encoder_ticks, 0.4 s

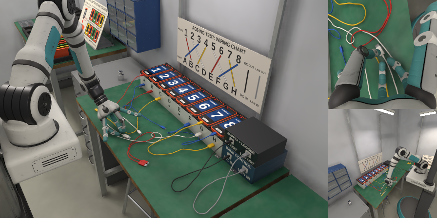R joints -50 51 113 -49 49 -19, 409 192 24, 24 -60 -77, -29 71 -64, 25, tips 0 -20 146, 112 -36 130, 11 17 147, -12 16 146, -110 -35 132. Torso joints 737. Base. Camera 29 -805 861, 43 70 -57, 85 -53 -1
1483,2628,3338,1490,2604,1837,25,0,-20,146,112,-36,130,11,17,147,-12,16,146,-110,-35,132,737,0,0,2048

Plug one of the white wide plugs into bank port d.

1502,2625,3354,1455,2590,1844,16,0,-15,144,110,-35,132,9,12,144,-9,12,144,-110,-35,131,737,0,0,2048
